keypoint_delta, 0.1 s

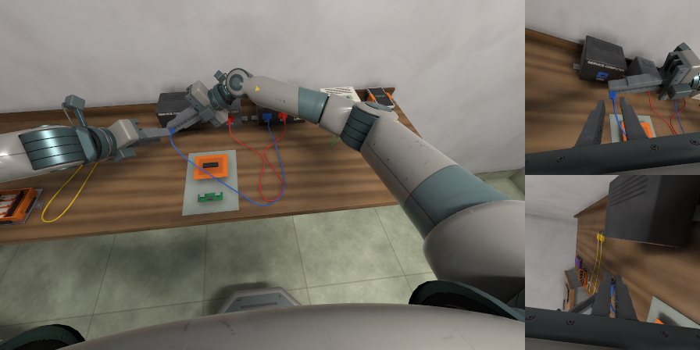R -278 467 510, -86 50 -10, 49 87 5, 7. L -292 443 447, 27 61 74, 86 -50 10, 30. Base. Camera 564, 0 82 57, 100 0 0

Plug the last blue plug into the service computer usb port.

R501500500503505500496493500 L501502503 B500500500
